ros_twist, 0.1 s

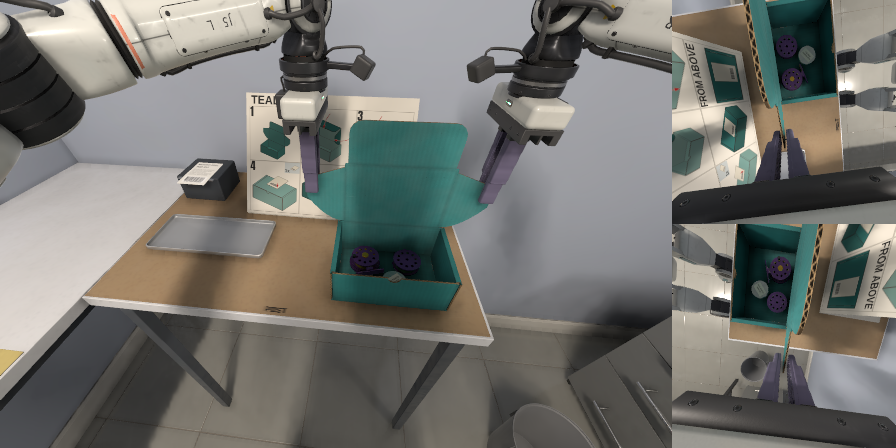R 574 -188 176, 0 0 -100, 100 6 0, 12. L 554 128 175, 0 0 -100, -100 -6 0, 10. Head 10 41. Camera 153 14 437, 74 13 -66, 17 -99 0

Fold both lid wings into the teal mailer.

right_twist: {linear: {x: 0.000, y: 0.000, z: 0.000}, angular: {x: 0.00, y: 0.00, z: 0.00}}
right_gripper: {position: 0.000}
left_twist: {linear: {x: 0.000, y: 0.000, z: 0.000}, angular: {x: 0.00, y: 0.00, z: 0.00}}
left_gripper: {position: 0.000}
head: {pan: 0.00, tilt: 0.00}
